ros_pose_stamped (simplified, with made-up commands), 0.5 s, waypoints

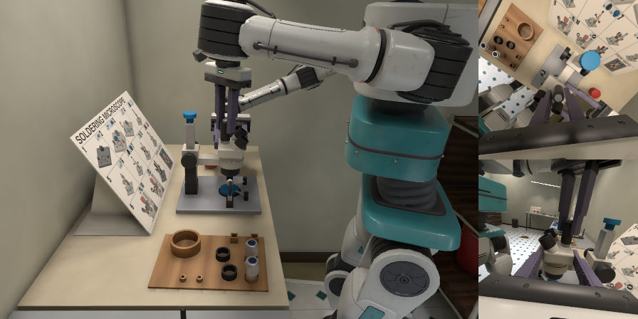R 453 -17 164, -33 93 -13, 94 34 2, 70. L 458 11 228, 2 1 -100, 90 -43 1, 32. Base. Camera 164 805 535, 27 -86 -43, -95 -32 3
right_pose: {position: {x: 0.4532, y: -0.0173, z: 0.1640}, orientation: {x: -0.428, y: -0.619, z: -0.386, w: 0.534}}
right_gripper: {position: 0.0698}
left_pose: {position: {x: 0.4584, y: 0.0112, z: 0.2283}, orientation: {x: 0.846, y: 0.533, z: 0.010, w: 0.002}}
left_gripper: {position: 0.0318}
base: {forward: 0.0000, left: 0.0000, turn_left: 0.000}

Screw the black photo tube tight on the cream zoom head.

right_pose: {position: {x: 0.4531, y: -0.0172, z: 0.1640}, orientation: {x: -0.427, y: -0.619, z: -0.385, w: 0.535}}
right_gripper: {position: 0.0597}
left_pose: {position: {x: 0.4584, y: 0.0113, z: 0.2282}, orientation: {x: 0.906, y: 0.423, z: 0.009, w: 0.001}}
left_gripper: {position: 0.0000}
